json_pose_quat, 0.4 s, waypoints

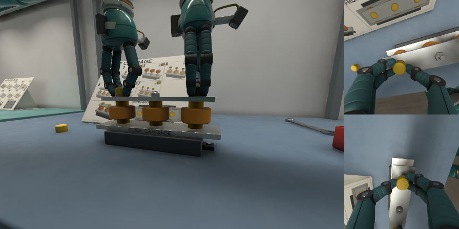R 426 45 116, -2 -4 -100, -99 -14 2, 16, tips 0 -17 144, 12 15 146, -12 17 145. L 423 212 116, 7 6 -100, -34 -94 -8, 17, tips 0 15 143, 12 -20 147, -12 -18 146. Base. Camera 180 25 100, 95 27 -14, 27 -96 0
{"right": {"position": [0.426, 0.045, 0.116], "rotation": [0.021, 0.754, -0.656, 0.006], "gripper": 0.016, "thumb": [0.000, -0.017, 0.144], "index": [0.012, 0.015, 0.146], "middle": [-0.012, 0.017, 0.145]}, "left": {"position": [0.423, 0.212, 0.116], "rotation": [0.035, -0.984, 0.172, -0.031], "gripper": 0.017, "thumb": [0.000, 0.015, 0.143], "index": [0.012, -0.020, 0.147], "middle": [-0.012, -0.018, 0.146]}, "base": [0.000, 0.000, 0.000]}

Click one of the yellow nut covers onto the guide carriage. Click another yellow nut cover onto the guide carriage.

{"right": {"position": [0.427, 0.045, 0.121], "rotation": [0.026, 0.754, -0.656, 0.004], "gripper": 0.038, "thumb": [0.000, -0.033, 0.145], "index": [0.012, 0.032, 0.146], "middle": [-0.012, 0.033, 0.147]}, "left": {"position": [0.423, 0.214, 0.123], "rotation": [0.034, -0.984, 0.173, -0.024], "gripper": 0.037, "thumb": [0.000, 0.031, 0.145], "index": [0.012, -0.031, 0.146], "middle": [-0.012, -0.031, 0.146]}}
